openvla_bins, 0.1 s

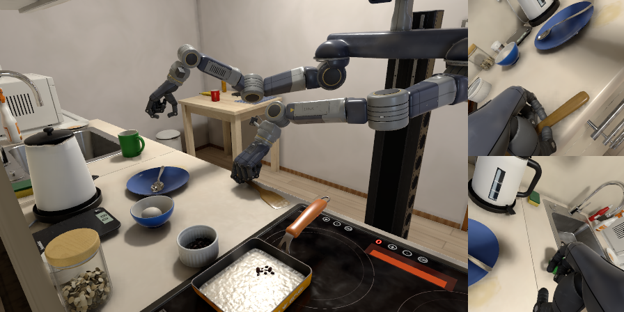R -253 -134 1103, 6 91 41, -99 9 -7, 16, tips 17 25 106, 17 69 108, 6 44 74, -10 40 66, -21 39 59. L 41 86 975, 5 92 38, 87 -23 44, 3, tips 18 -34 105, 18 -60 108, 7 -44 64, -10 -41 57, -22 -41 52. Camera 447, -6 -92 -38

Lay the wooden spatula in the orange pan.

128 128 128 128 128 128 43 128 128 128 128 128 128 128 128 128 128 128 128 128 128 128 128 125 127 128 128 128 0 128 128 128 128 128 128 128 128 128 128 128 128 128 128 128
